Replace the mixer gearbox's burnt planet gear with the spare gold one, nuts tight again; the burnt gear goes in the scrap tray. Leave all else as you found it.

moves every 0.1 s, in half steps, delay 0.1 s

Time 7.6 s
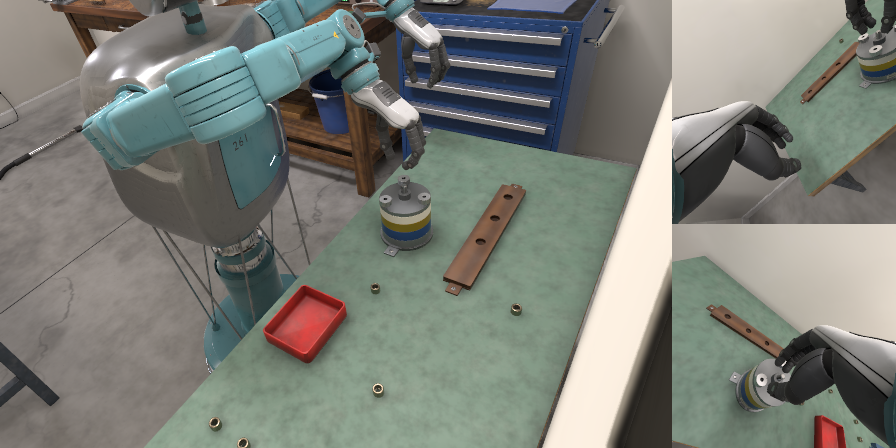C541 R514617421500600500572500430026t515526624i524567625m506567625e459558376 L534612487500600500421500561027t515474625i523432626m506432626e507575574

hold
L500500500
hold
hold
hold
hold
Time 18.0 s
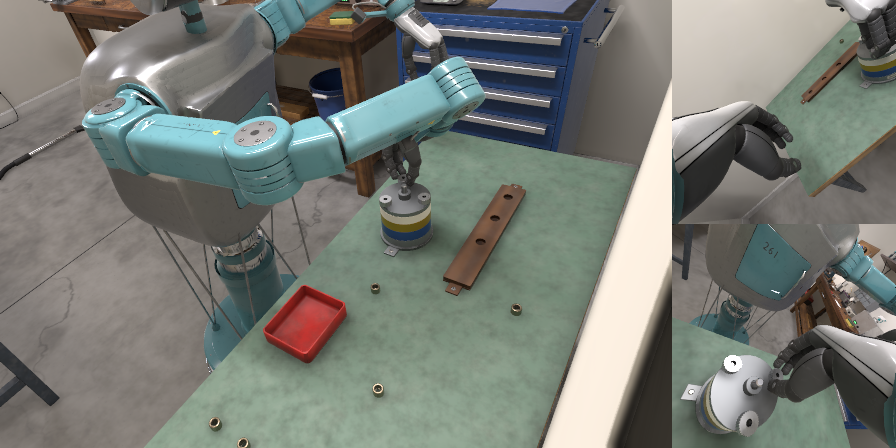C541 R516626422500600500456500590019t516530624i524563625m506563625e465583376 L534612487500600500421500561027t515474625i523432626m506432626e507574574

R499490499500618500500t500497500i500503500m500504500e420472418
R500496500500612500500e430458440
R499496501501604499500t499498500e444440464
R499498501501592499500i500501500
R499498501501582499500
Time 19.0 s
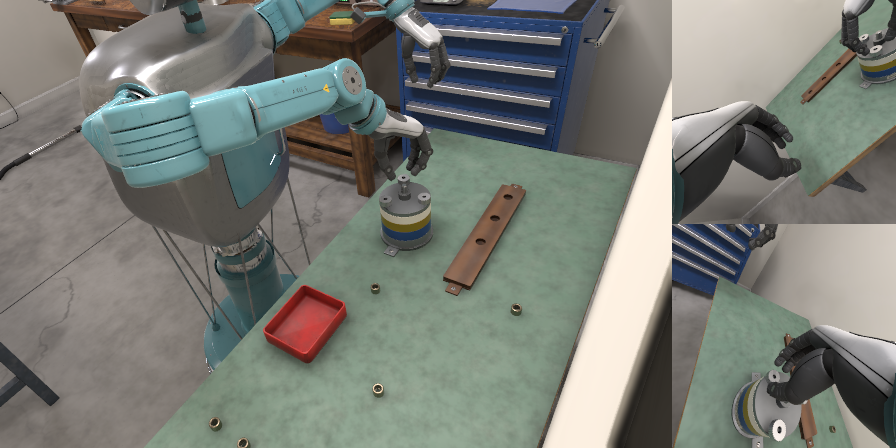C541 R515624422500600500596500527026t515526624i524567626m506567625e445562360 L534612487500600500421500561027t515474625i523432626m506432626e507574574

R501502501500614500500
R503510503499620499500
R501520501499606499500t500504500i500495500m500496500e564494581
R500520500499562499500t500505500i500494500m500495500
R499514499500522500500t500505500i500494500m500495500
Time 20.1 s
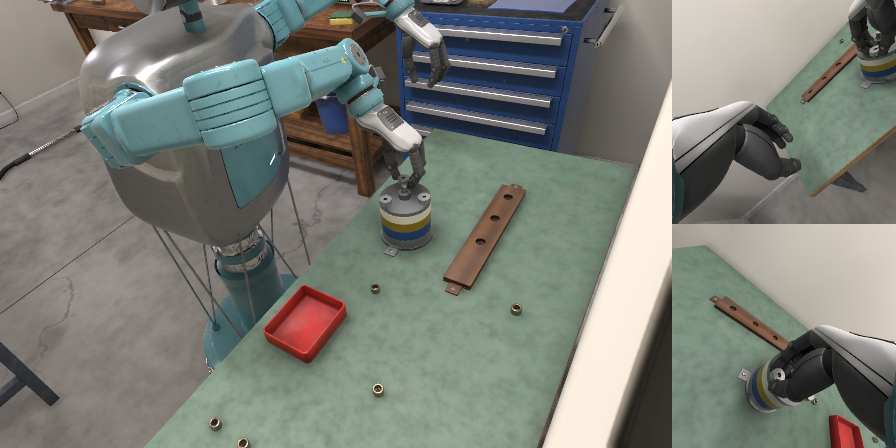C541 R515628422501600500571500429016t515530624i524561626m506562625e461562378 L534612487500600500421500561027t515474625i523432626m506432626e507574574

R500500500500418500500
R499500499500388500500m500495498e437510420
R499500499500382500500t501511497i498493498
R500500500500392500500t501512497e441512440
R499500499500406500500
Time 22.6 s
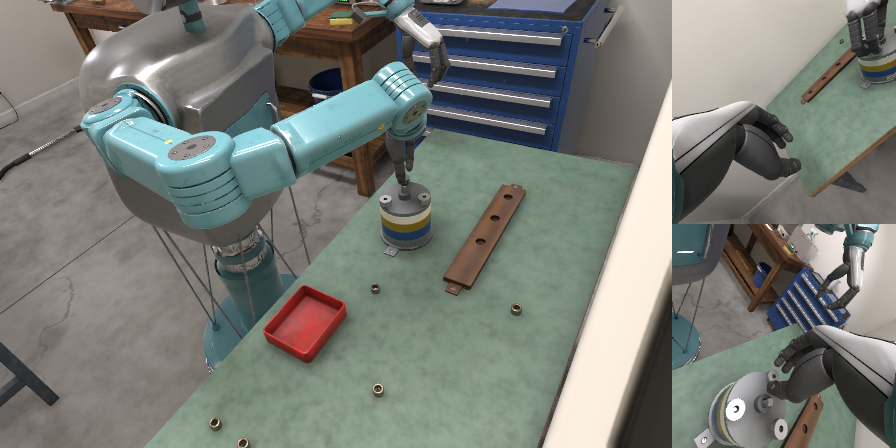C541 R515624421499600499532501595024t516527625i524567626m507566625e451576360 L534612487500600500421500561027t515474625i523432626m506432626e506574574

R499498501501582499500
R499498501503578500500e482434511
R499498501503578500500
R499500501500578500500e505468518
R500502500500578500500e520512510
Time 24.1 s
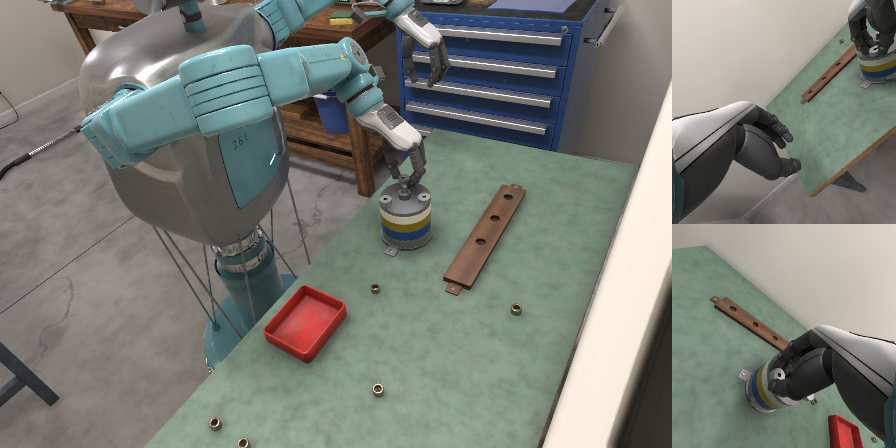C541 R515628422500600500571499429017t515530625i524561625m506563625e461559379 L534612487500600500421500561027t515474625i523432626m506432626e507574574

Rt501514496i499495498m500495498
R500502500500486500500e491494489
R500502497500442500500i499494498m499494498
R500502497501402501500e445506424
R499502499501384501500
R499500499500384500500e438522426
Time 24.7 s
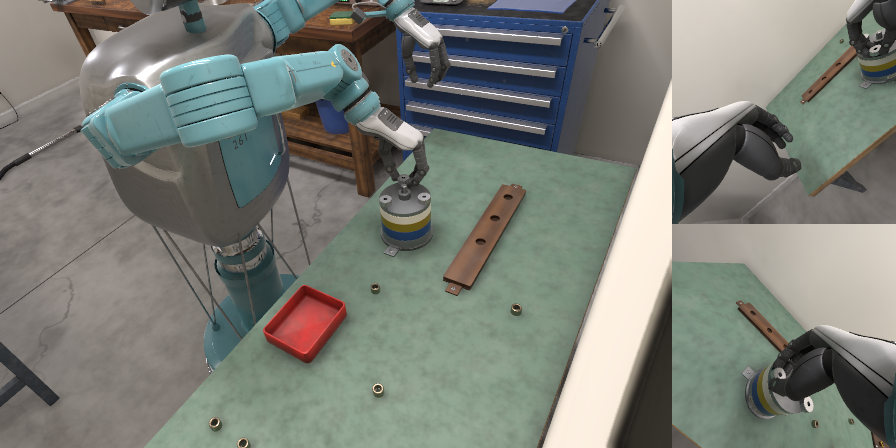C541 R515628422500600500592500460015t516532624i524561625m506562625e455559371 L534612487500600500421500561027t515474625i523432626m506432626e507574574

R500500497501398499500e452512452
R500502497501412499500
R501502499501420499500
R501502499500422500500
R501500499500422500500e506566484
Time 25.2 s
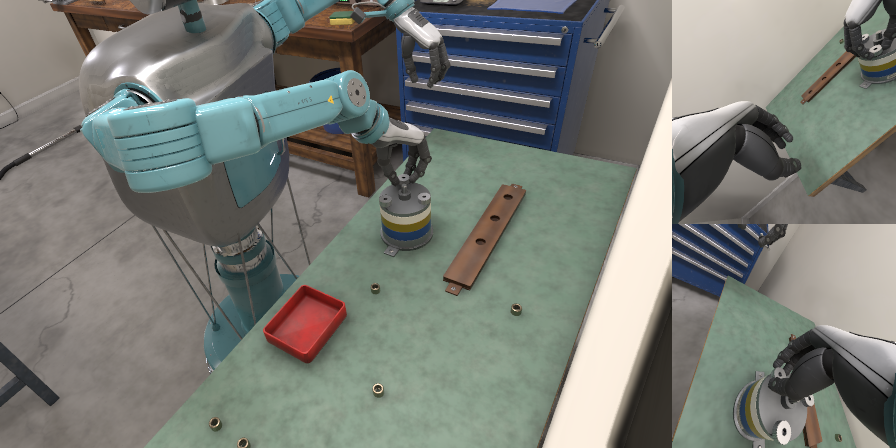C541 R515628422500600500589500546014t516532624i524561625m506562625e444563359 L534612487500600500421500561027t515474625i523432626m506432626e506574574

R501500499501420501500
R501502499501412501500
R503502500500404500500
R503502500500394500500
R503502500500386500500t498512496i498493498e571526571
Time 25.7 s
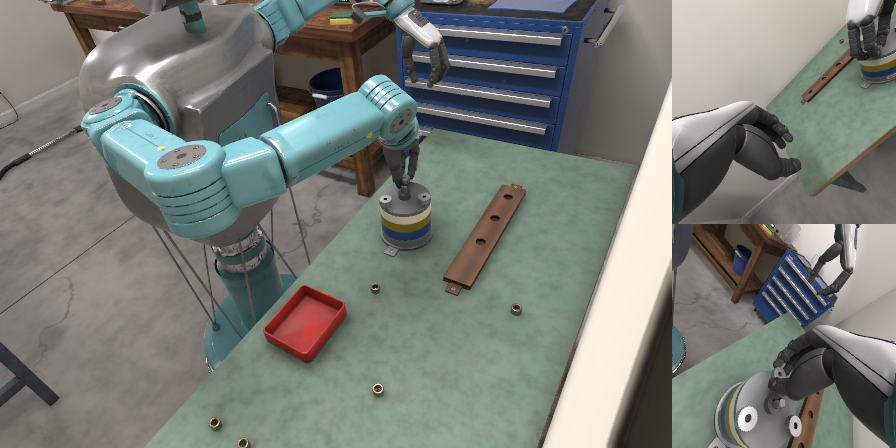C541 R515628421500600500532500595014t517533624i524562625m506562625e450579360 L534612487500600500421500561027t515474625i523432626m506432626e507574574

R501502501500382500500
R501500501499382501500t498510497i499494498m501496498
R501500501499414501500t499505499i500497499m500498499
R500498503t501500500i501500500m499500500
R500490500497524500500t501499500i500501500m499501500e489488479
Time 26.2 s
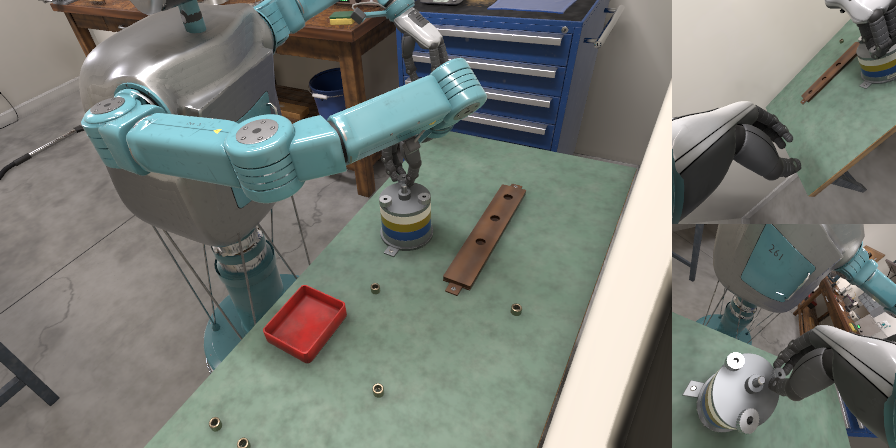C541 R515628421500600501440499580015t516532624i524562625m506562625e468584381 L534612487500600500421500561027t515474625i523432626m506432626e507574574

R500482500497578500500t500499500i500502500m500502500e455482428
R499480499500610500500t500499500i500503500m500503500e428482401
R499484499500620500500t500497500i500503500m500503500e418478406
R499490499500616500500t499496500m501502500e425470425
R500496503501610499500i499502500m501502500e433454446
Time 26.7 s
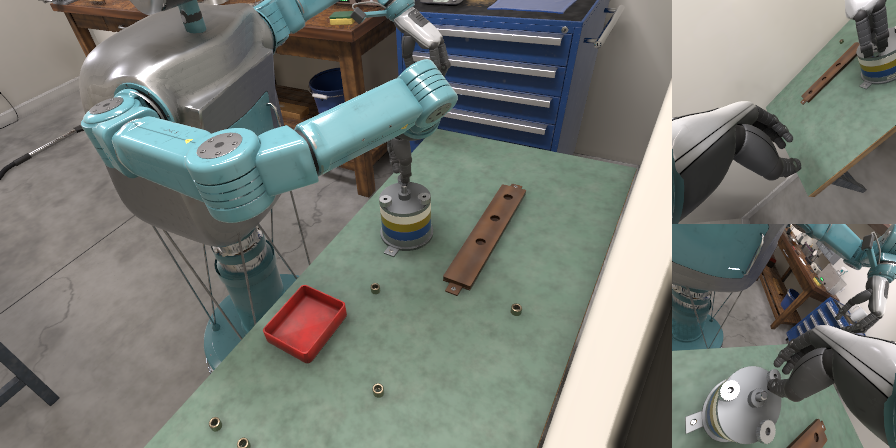C541 R515624421499600499501501600021t517530624i525565625m505565625e456580365 L534612486500600500421500561027t515474625i523432626m506432626e506574574

R500498503501602499500
R499498501501590499500e462432488
R499498501503582500500
R499500501503580500500t499500500
R499500501501580499500e500460516
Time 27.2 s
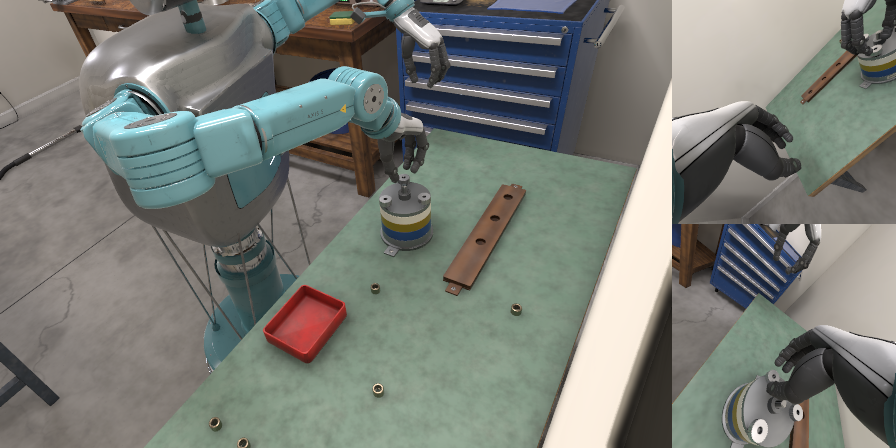C541 R515624421500600500578501563026t516527624i524567625m506567625e444565358 L534612487500600500421500561027t515474625i523432626m506432626e507574574

R499500501500580500500e518496516
R501500501500588500500e532514518
R503500500500604500500
R503502503501616499500
R503512503501620499500e569482588
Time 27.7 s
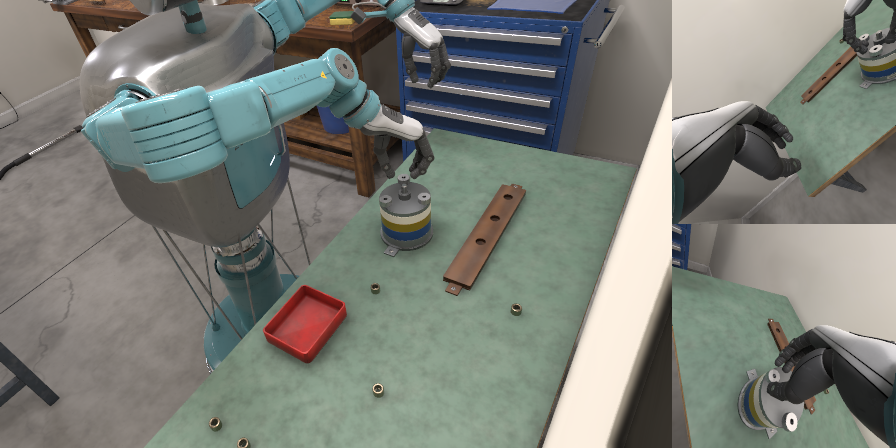C541 R515624421499600500599501489026t515526624i524567625m506567625e450561364 L534612486500600500421500561027t515474625i523432626m506432626e507574574

R501520501499598499500t500505500i500495500m500496500e558492579
R500518500497554500500e534502546
R499512499t500505500i500495500m500496500
R499506499t500505500i500495500m500496500
R500502500t500499500i500500499m500496500
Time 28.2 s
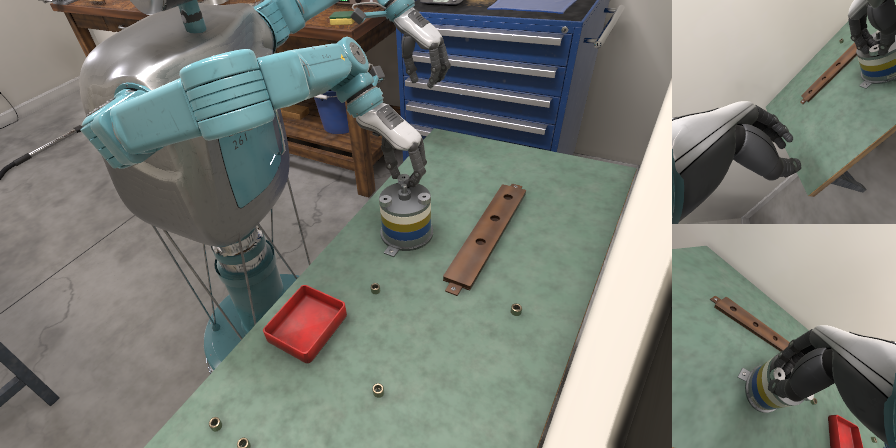C541 R515628422500600500571500429018t515530625i524563625m506564625e461560379 L534612487500600500421500561027t515474625i523432626m506432626e507574574

Rt500502499i500499499m500501500
Rt500507498i499496499m500499499
Rt501512497i499494499m500497498
Rt501510497
R500500500500478500500t501510497m500496498
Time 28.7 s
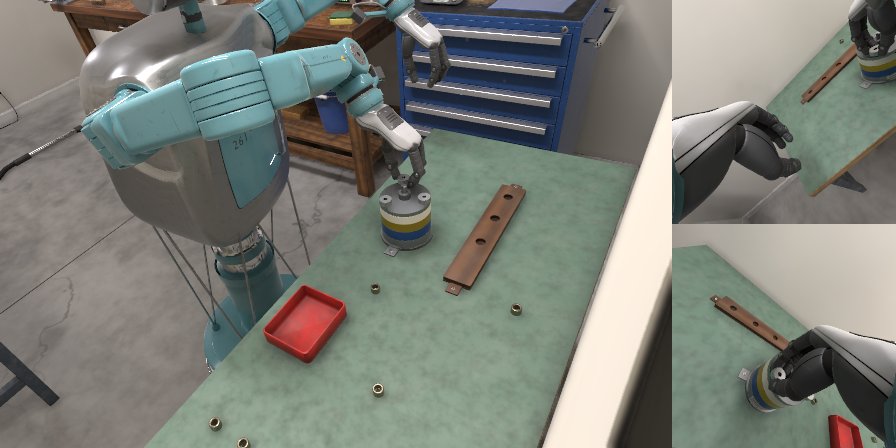C541 R515628422500600500571500430016t515532624i524562625m506563625e461560379 L534612487500600500421500561027t515474625i523432626m506432626e507574574

R501500499500434500500m500496499
R500500497501396501500e441514418
R499500499501382501500t501511497i499494498m500496499
R499500499500386500500t500512496m500495498e441518431
R500500500501400499500t500513496i499493498e453508456 Le501498499
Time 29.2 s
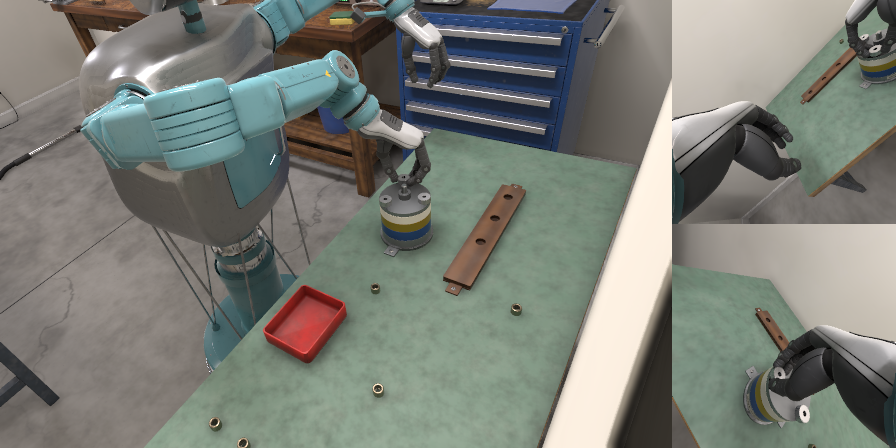C541 R515628422499600500599501485015t516532624i524562625m506562625e451563365 L534612487500600500421500561027t515474625i523432626m506432626e507574574

R501500499501412499500
R501500499501418499500
R501500499500422500500
R501500499500422500500e511564491
R501500499500418500500
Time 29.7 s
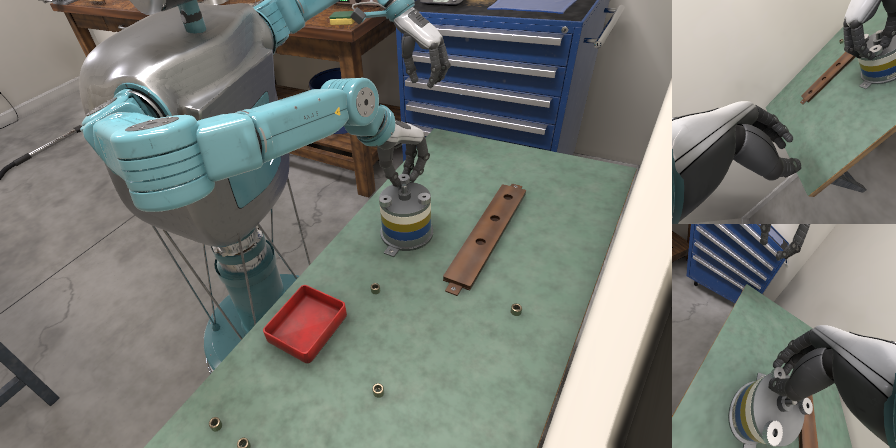C541 R515628421500600500579500561015t516532624i524562625m506562625e444568357 L534612487500600500421500561027t515474625i523432626m506432626e507574574

R501500499500410500500
R501500501500400500500
R501500501500390500500
R501500501500384500500e573518578
R501500501499380499500
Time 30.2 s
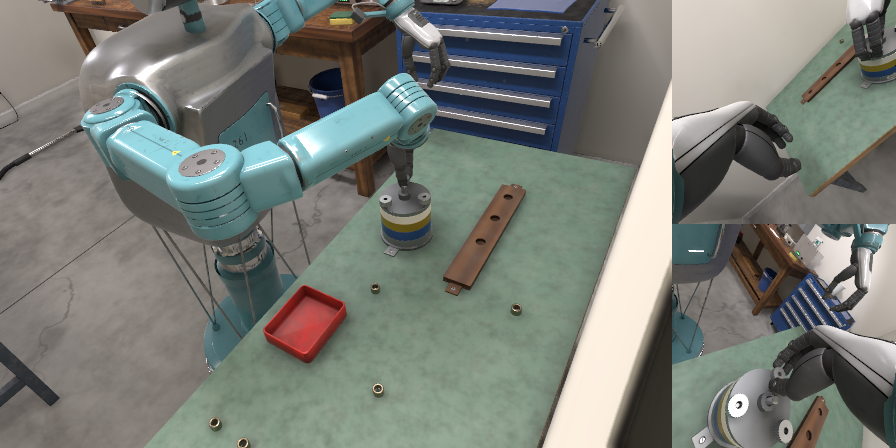C541 R515628421500600501507499600015t516532624i524562626m506562625e455583364 L534612487500600500421500561027t515474625i523432626m506432626e507574574

R501500501499386499500t500509497i499494498m500496498
R499498501497428500500t500503499i500498499m500499499
R499496501497480500500t500499500i500501500m500501500
R499488499497542500500i500502500m500502500e476486460
R499480499497590500500t500499500i500502500m500502500e444482415
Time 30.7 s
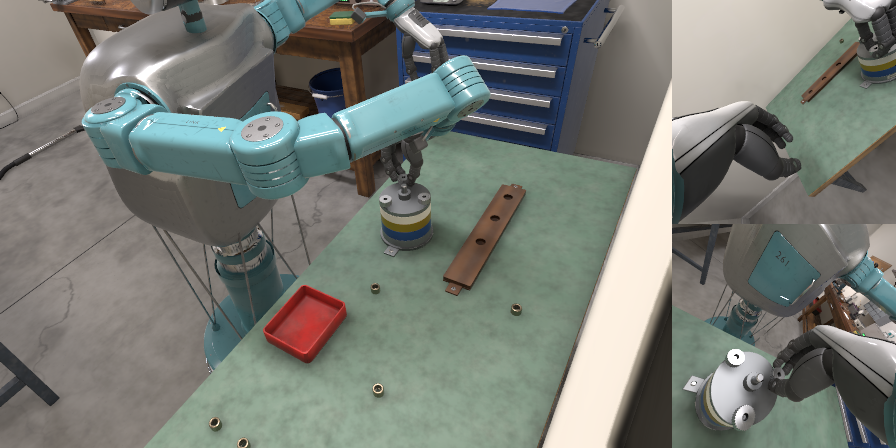C541 R516627422500600501439499579017t516531624i525562625m506562624e468584382 L534612487500600500421500561027t515474625i523432626m506432626e507574574

R499480499497614500500t500499500i500503500m500503500e426482402
R499486499500620500500t500497500i500504500m500503500e420476410
R499492499500616500500t499497500i499503500
R497498500501608499500m500502501e436450451
R499500501501598499500
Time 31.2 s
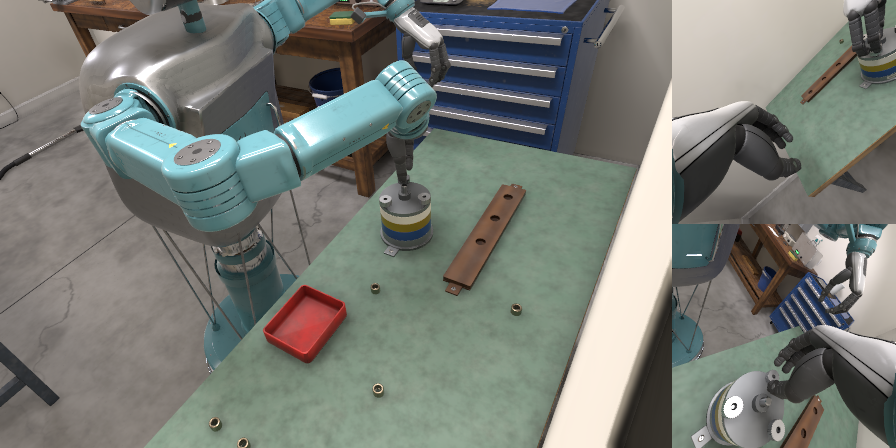C541 R515624421499600499528501596024t516528624i524567625m507566624e451578361 L534612487500600500421500561027t515474625i523432626m506432626e506574574

R499500501503586500500t500499500
R499500501503580500500e482438505
R500500500501580499500
R499498501500582500500e506474514
R500500503500584500500
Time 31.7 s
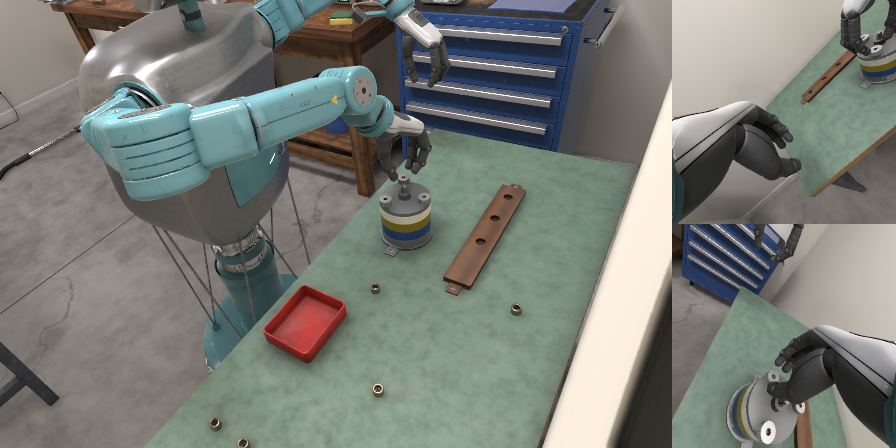C541 R515624421500600500588500547026t515527624i524567625m507567625e444562359 L534612487500600500421500561027t515474625i523432626m506432626e506573574

R503500500500596500500e541514529 Le501502501
R501498501501610499500
R500508503501620499500
R503516503500618500500t500501500i500498500m500498500e572490588
R501520501499582501500t500505500i500495500m500495500e551500566
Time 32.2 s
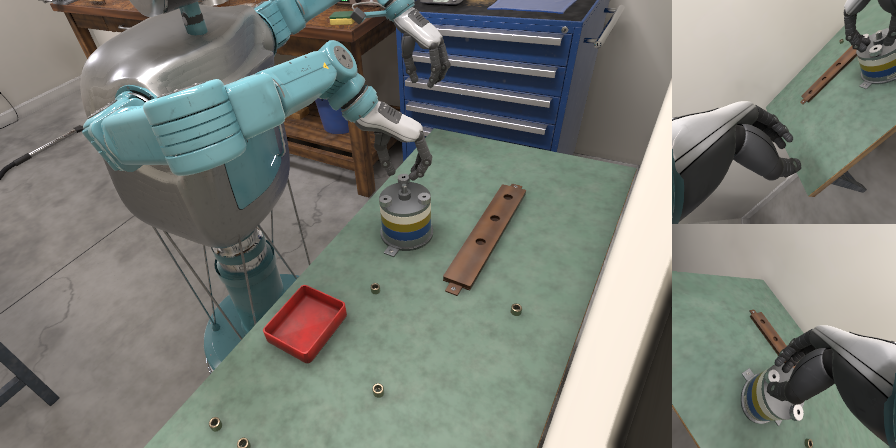C541 R515624422500600501591500460026t515527624i524567625m507567625e455562369 L534612487500600500421500561027t515474625i523432626m506432626e507574574

R500516500499536501500i500495500m500495500e523502531
R499512499500508500500t500504500i500495500m500494500
Rt500499500i500495500m500497500
Rt500503499i500499499m500499499
Rt500509498i499497499m500497498
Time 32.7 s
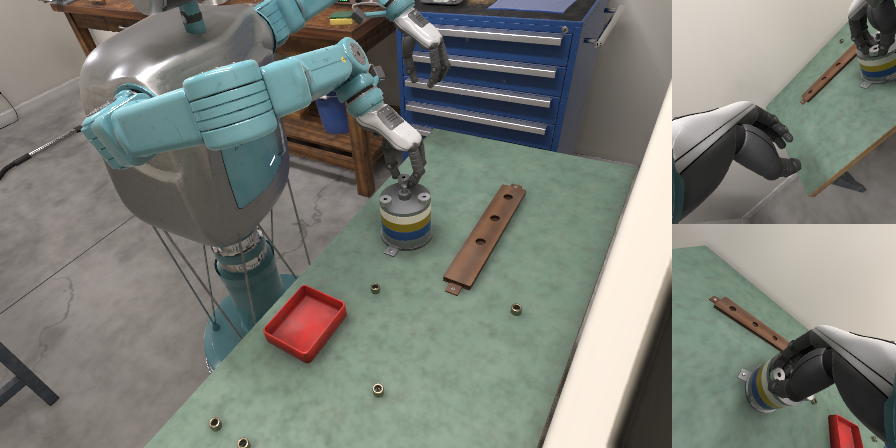C541 R515627422501600500571500429017t515529624i524561626m507562626e461562378 L534612487500600500421500561027t515474625i523432626m506432626e506574574

Rt501513496i499495498m500495497
hold
R500500500500496500500t501512497i499493498m499494498
R500500500500460500500t501512497
R500500500500416500500
R499502499500388500500e436512419
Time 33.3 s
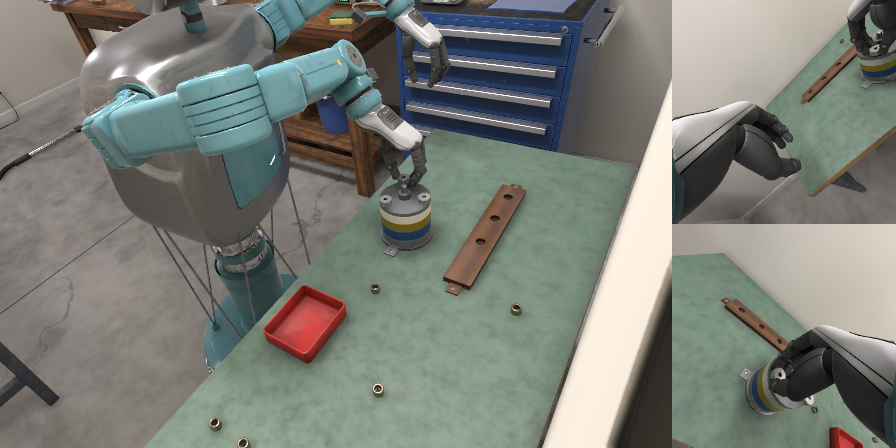C541 R515628422500600500583500444015t515532624i524561625m506562625e460562375 L534612487500600500421500561027t515474625i523432626m506432626e506574574

R499502499500382500500
R499500499500392500500e443516441
R501500499500408500500e459512461
R501500499500416500500
R501500499500418500500
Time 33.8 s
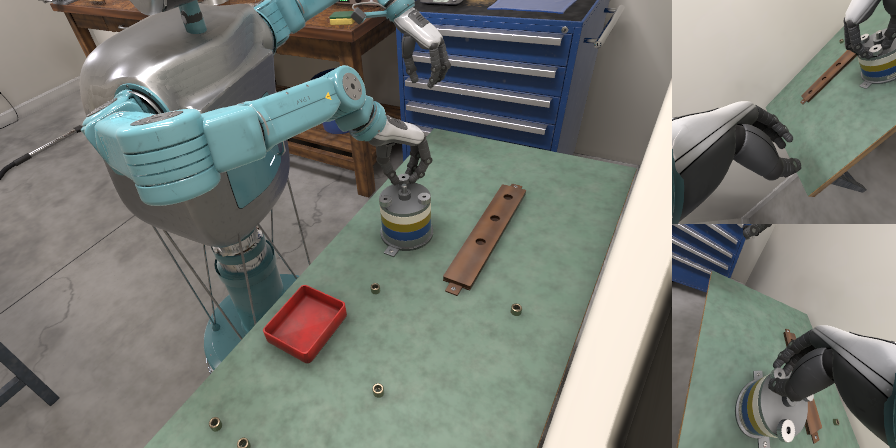C541 R515627422500600500594500535014t516532624i524561625m506561625e446566359 L534612487500600500421500561027t515474625i523432626m506432626e506574574

R501502499500418500500e504534493
R501502499500418500500
R501500499500412500500e529546512
R500500500500406500500
R500502500500396500500
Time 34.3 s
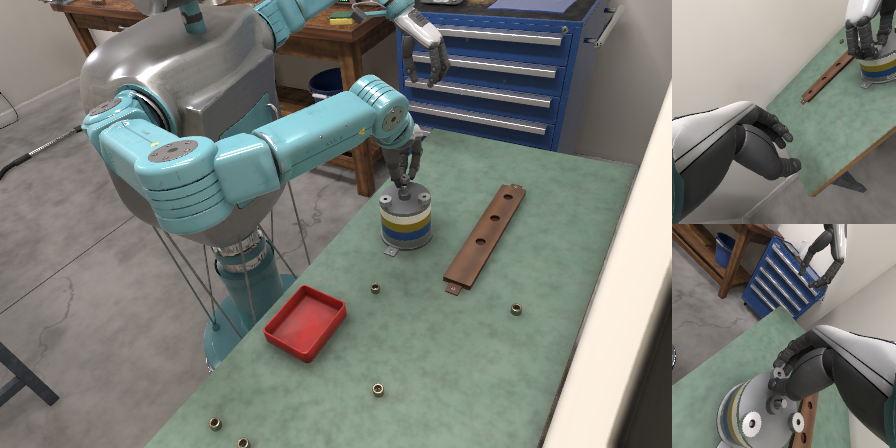C541 R515627421500600500544500590014t517532624i524562625m506561625e447575358 L534612487500600500421500561027t515474625i523432626m506432626e506574574

R500502500500386500500e573530568
R500502500500380500500t499511496
R500502500499380499500
R500500500497406500500t499506498i499496499m500497499
R500498500497452500500t501500500i500501500m500499500
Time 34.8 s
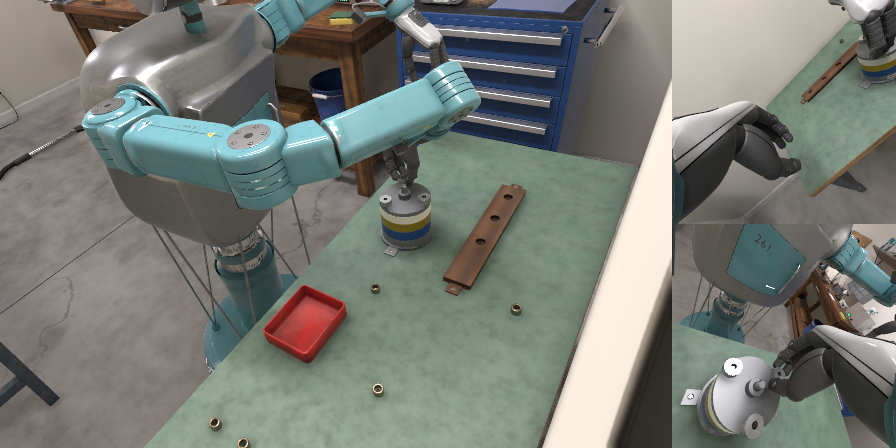C541 R515627421500600501447499585015t516532624i524561625m506561625e465583376 L534612487500600500421500561027t515474625i523432626m506432626e506574574

R500492500497512500500t500499500m500501500e494488492
R499484499497570500500t500499500i500502500m500502500e459484434
R499480499499606499500t500499500i500502500m500503500e435482405
R499484499500618500500t500498500i500503500m500503500e422480404
R499490499500618500500t499497500i500504500m500504500e423470421
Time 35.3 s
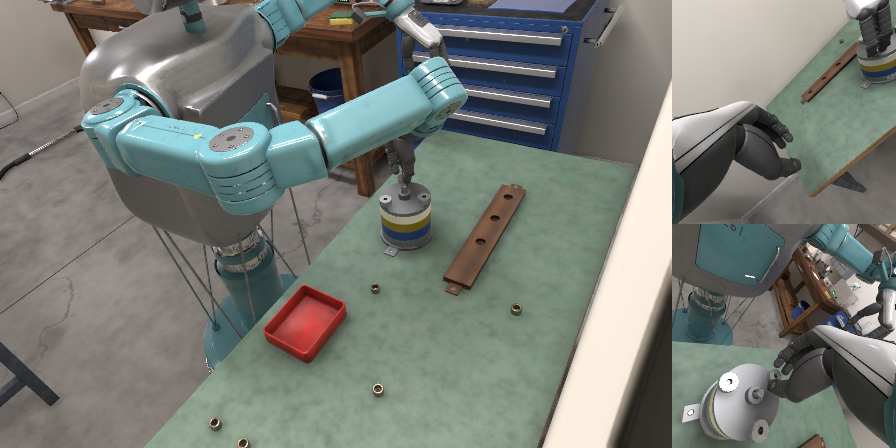C541 R515625421500600499486501599020t517530624i524564626m506564625e461581371 L534612487500600500421500561027t515474625i523432626m506432626e506574574

R499494501501612499500e431458442
R499496501501604499500t499498500e441438464
R499498501501590499500m501501500
R499498501501580499500e472432502
R499502501503578500500
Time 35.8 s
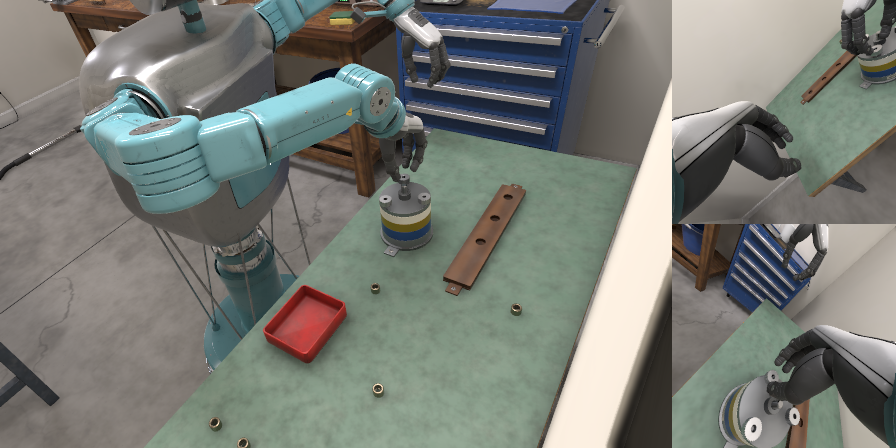C541 R515623421500600499571501571026t516527624i524568626m506567625e445568358 L534612487500600500421500561027t515474625i523432626m506432626e506574574

R499500501503578500500
R499500501500580500500e512484516
R500500500500584500500e529518515
R503500500501600499500
R501502501501612499500
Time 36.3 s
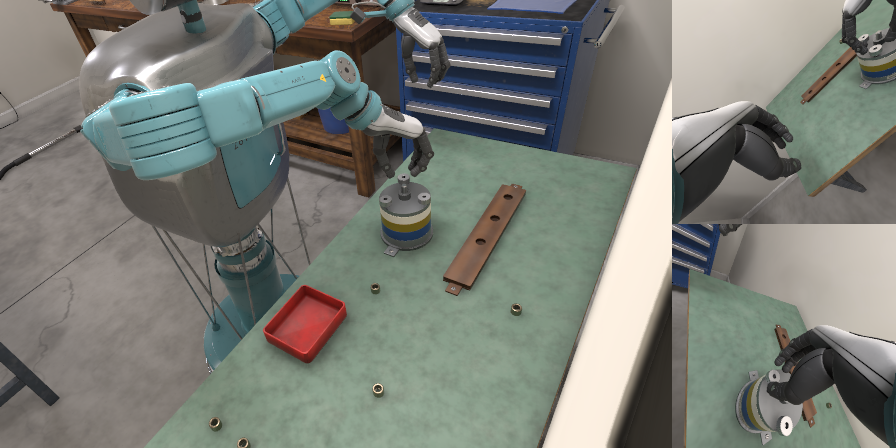C541 R515624421499600500600501505026t516526624i524568626m507568625e446560362 L534612487500600500421500561027t515474625i523432626m506432626e506574574

R502508504500618500500e567480584
R501518501500610500500t500503500i500496500m500496500e566492588
R501518501499568499500t500504500i500494500m500495500
R500514500497526500500i500494500m500495500
R499506499t499504500i500494500m500495500
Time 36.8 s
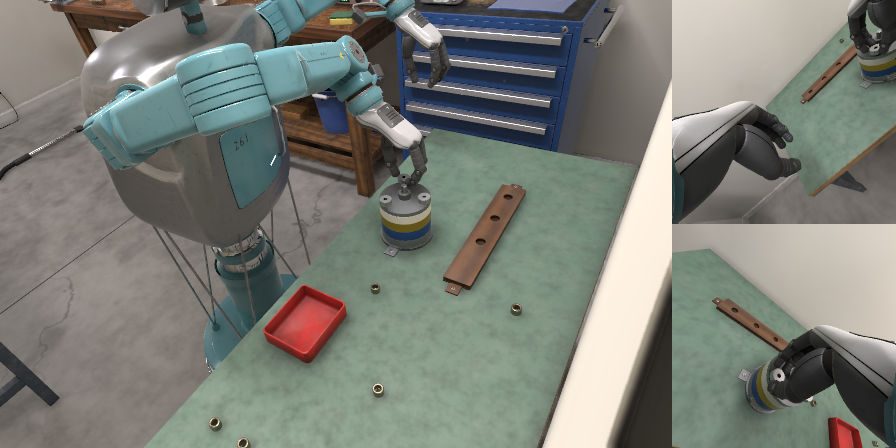C541 R515627422501600500571499430019t516529624i524563626m507564625e460558379 L534612487500600500421500561027t515474625i523432626m506432626e506574574

Rt499499500i500494500m500499500
Rt500502499i499498499m500498499
Rt500507498i498496498m499496498
Rt501512496i498495497m499494497
R500502500501470501500t501512497i499494498
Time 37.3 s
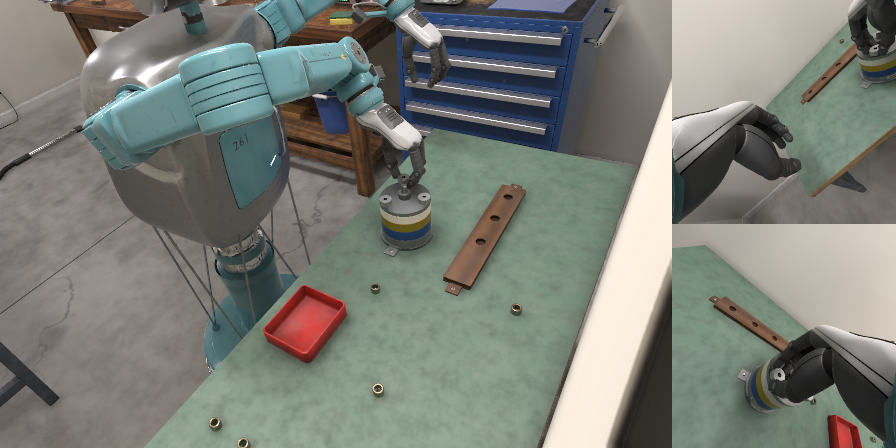C541 R515627422500600499571499429016t515531624i524561626m506562625e461558380 L534612487500600500421500561027t515474625i523432626m506432626e506574574

R499502499501422501500i499493498m500494498e458504439
R499502499503390500500 Le501502499
R499502499501382499500
R499502499500390500500e442520435
R499500499500406500500e458506463
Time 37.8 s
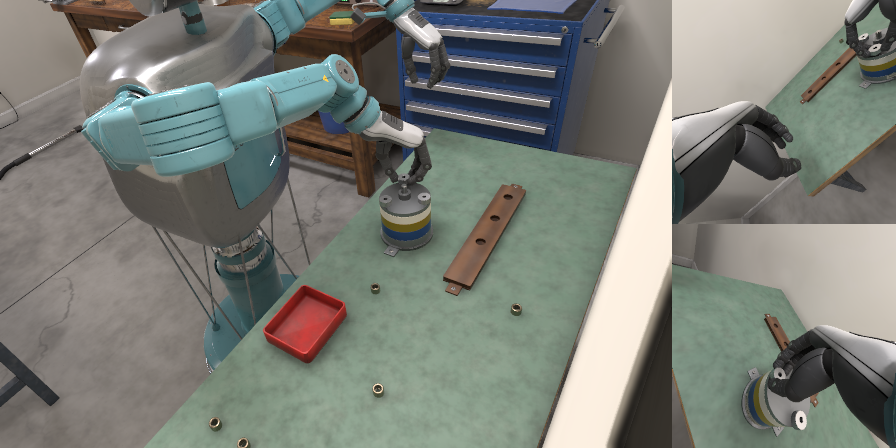C541 R515628422500600500600500500014t516532624i524561625m506561625e450562365 L534612487500600500421500561027t515474625i523432626m506432626e507574574

R499502499500416500500
R501502499500420500500
R501500499501422501500
R501502499501424501500e511568488
R501502499501418501500
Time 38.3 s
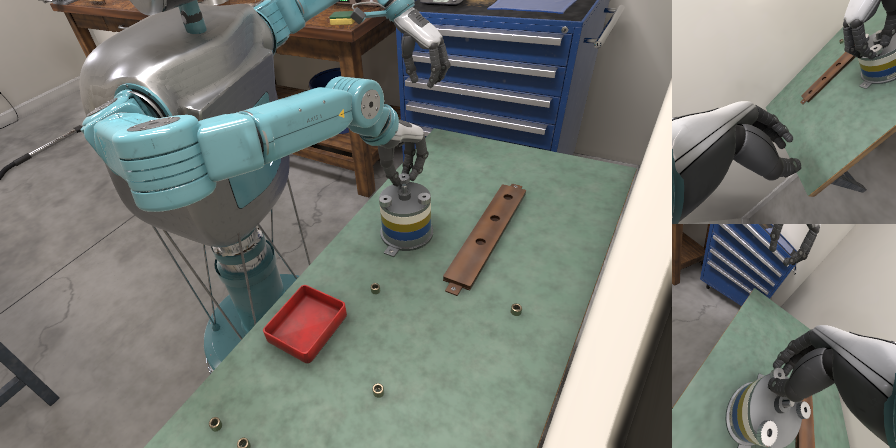C541 R515627422500600500573500568015t517532624i524561626m506561625e445567358 L534612487500600500421500561027t515474625i523432626m506432626e506574574

R500502497500408500500t499511497
R501502499500400500500
R501502499500392500500e566532558
R501502499500384500500
R501502499500380500500
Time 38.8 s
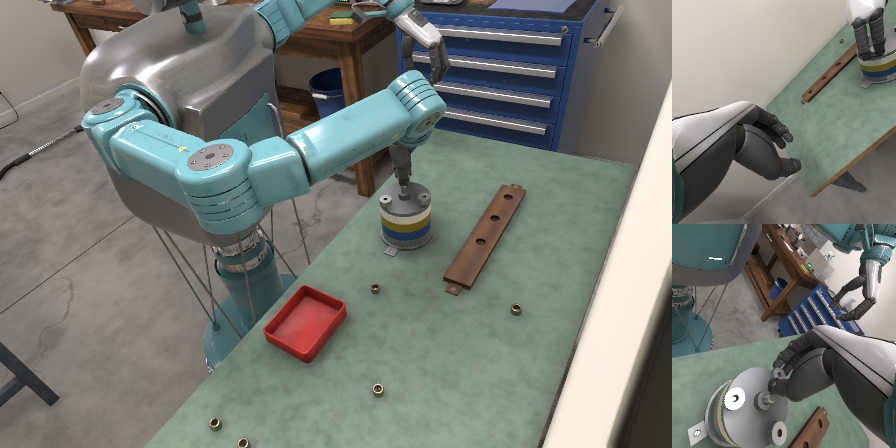C541 R515627421500600500494500600014t516532624i524561626m506561625e455582364 L534612487500600500421500561027t515474625i523432626m506432626e506574574

R501502501500390500500t499507498i499495498m500496498e568498604
R501500501497432500500t500502500i500498500m500499500
R500496500497486500500t500499500i500501500m500501500
R501488499497548500500t500499500i500502500m500502500
R500480497497596500500t500499500i500502500m500502500
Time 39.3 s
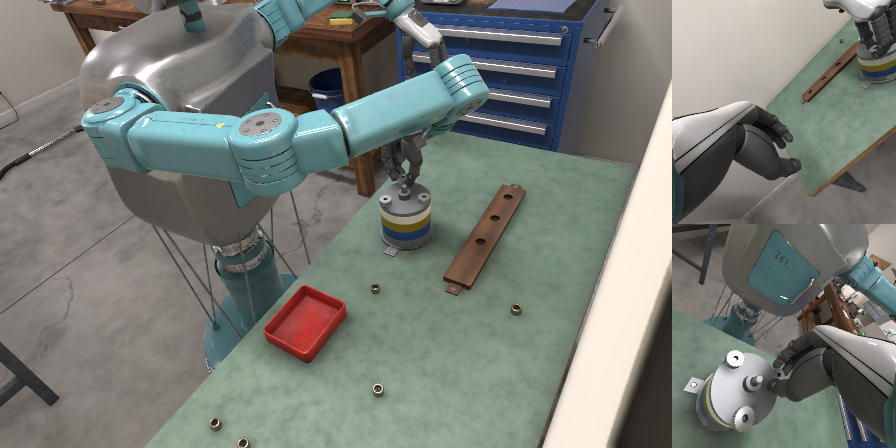C541 R515627422500600501442499582018t517530624i524562626m506562625e468583382 L534612487500600500421500561027t515474625i523432626m506432626e506574574

R499480499499616499500t500498500i500502500m500502500e422478398
R499486499500620500500i500504500m500504500
R499492501503614500500t499498500
R499496501501608499500t499498500e436444454
R499498501501598499500i499501500
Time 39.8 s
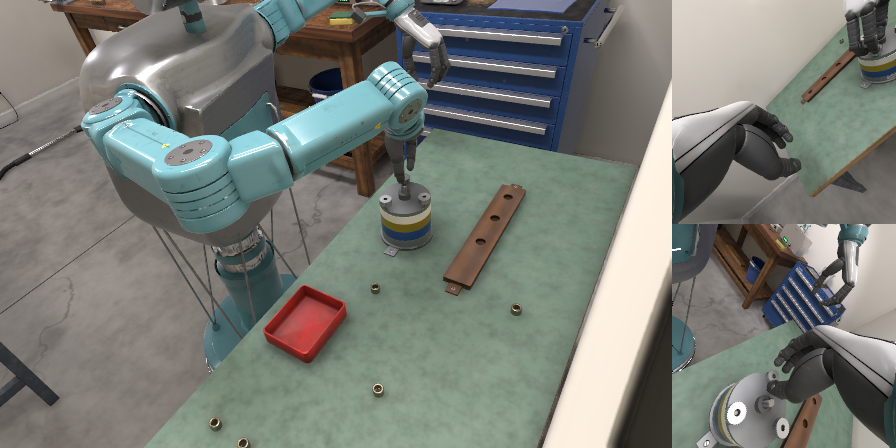C541 R515624421499600499538501592024t516528624i524567626m506567625e451578360 L534612487500600500421500561027t515474625i523432626m506432626e506574574

R499498501501586499500t499499500
R499500501503580500500e481432510
R500500500503580500500e493440517
R499500501500580500500e509478516
R500498503500582500500e523514510
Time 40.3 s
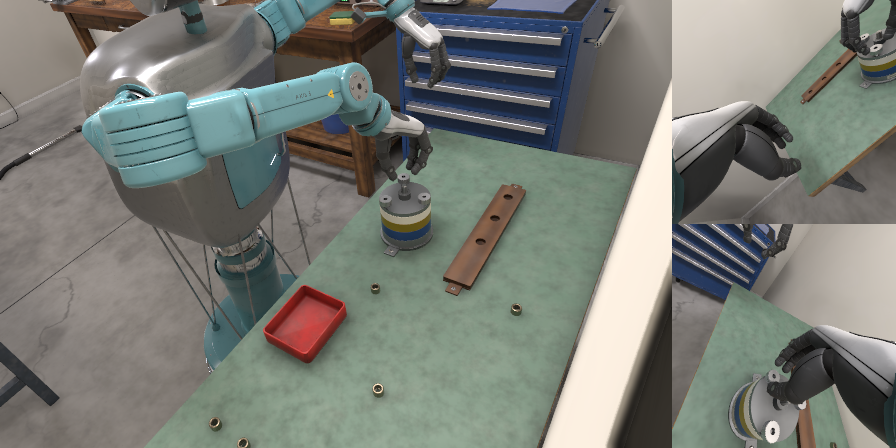C541 R515624421500600500592500539026t515527624i523568626m506567625e443561359 L534612487500600500421500561027t515474625i523432626m506432626e507574574

R501500501500594500500
R504500501501610499500
R503508503501618499500
R501516501500618500500t500501500i500497500m500498500
R500520500499582501500t500505500i500493500m500495500
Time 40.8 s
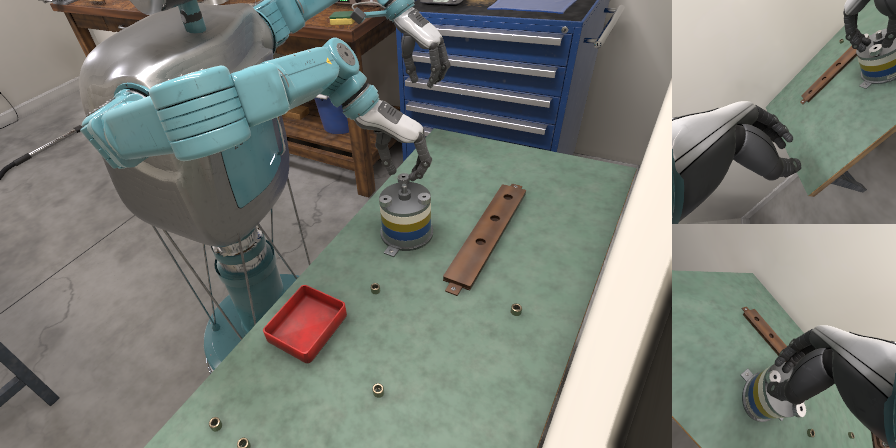C541 R515625422500600501587500450026t515527624i523567626m506567625e455560370 L534612487500600500421500561027t515474625i523432626m506432626e506574574

R499516501497536500500m500495500
R499510499t500504500i500493499m500495500
R499504499500500500500t499500500i500498499m500499500
Rt500505499i500496499m500498499
Rt501510497i499494498m500496498
